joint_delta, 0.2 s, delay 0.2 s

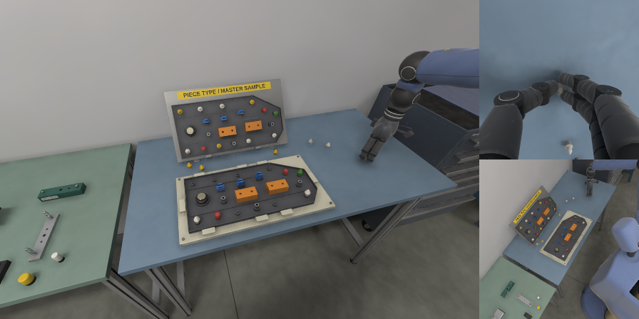R joints 116 57 -131 89 -71 19 -14, 766 -563 14, -5 7 -100, -68 73 8, 1, tips 0 -13 177, 15 9 177, -15 13 178. Torso joints 640. Head -2 43. Camera 139 -10 595, 73 -2 -68, -3 -100 -1

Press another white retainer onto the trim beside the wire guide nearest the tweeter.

R509501503501488504498499t500506498i500499500m500494498
